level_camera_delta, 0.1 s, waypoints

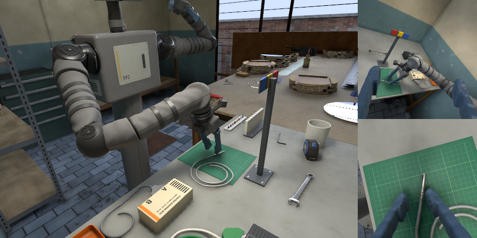R 111 452 699, 25 94 23, 69 0 -73, 30. L 28 -32 1064, 16 33 -93, -87 -40 -29, 124. Camera 495, -2 42 91, 100 5 0

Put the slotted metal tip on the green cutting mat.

R481439482500501500500 L500500500
